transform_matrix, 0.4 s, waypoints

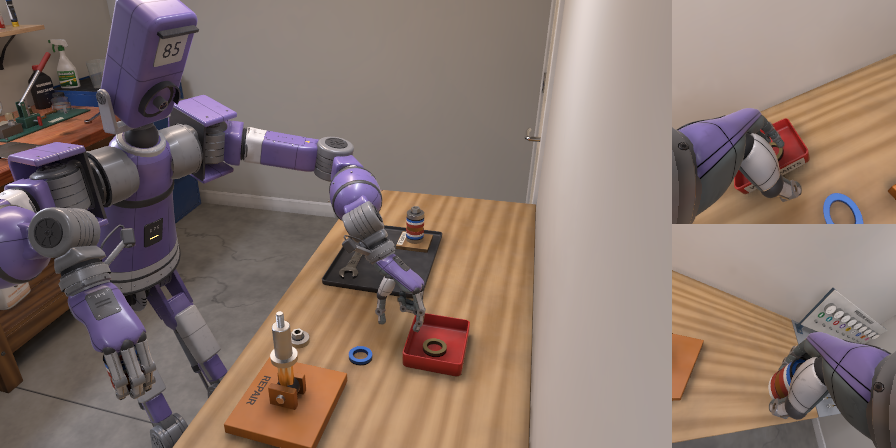R 526 -352 246, 0 -3 -100, 99 -16 1, 41, tips 15 18 124, 22 73 125, 4 75 125, -12 68 122. L 646 159 76, 8 -30 -95, -96 -27 0, 39, tips 15 -10 124, 14 -83 125, 7 -44 74, -10 -40 66. Base. Camera 1135 -622 775, -57 69 -45, 78 62 -4
right matrix: 0.159 0.987 0.005 0.526 0.987 -0.159 -0.034 -0.352 -0.033 0.010 -0.999 0.246; gripper: 0.041; thumb: 0.015 0.018 0.124; index: 0.022 0.073 0.125; middle: 0.004 0.075 0.125; ring: -0.012 0.068 0.122
left matrix: 0.252 -0.964 0.085 0.646 -0.918 -0.266 -0.296 0.159 0.308 -0.003 -0.952 0.076; gripper: 0.039; thumb: 0.015 -0.010 0.124; index: 0.014 -0.083 0.125; middle: 0.007 -0.044 0.074; ring: -0.010 -0.040 0.066
base: 0.000 0.000 0.000

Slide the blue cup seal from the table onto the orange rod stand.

right matrix: 0.160 0.987 0.005 0.526 0.987 -0.159 -0.035 -0.352 -0.034 0.011 -0.999 0.247; gripper: 0.026; thumb: 0.016 0.038 0.120; index: 0.020 0.062 0.123; middle: 0.005 0.067 0.123
left matrix: 0.142 -0.987 0.077 0.589 -0.878 -0.161 -0.450 0.114 0.457 -0.004 -0.890 0.068; middle: 0.007 -0.044 0.073
